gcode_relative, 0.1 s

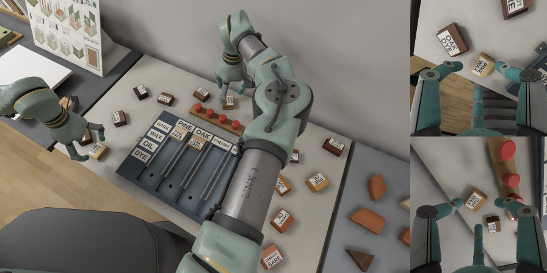R 648 -290 76, -1 0 -100, -18 98 0, 67, tips 0 -41 147, 36 21 147, -36 21 147. L 426 153 59, 0 0 -100, 58 -82 0, 67, tips 0 42 147, 36 -21 147, -36 -21 147. Base. Camera 163 -249 655, 46 5 -88, 6 -100 -2

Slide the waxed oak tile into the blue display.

T1 G91 G1 X1.1 Y0.2 Z-1.8 A0.0 B0.1 C-0.7 S66.3
T2 G91 G1 X0.0 Y0.0 Z0.0 A0.0 B0.0 C0.0 S67.5
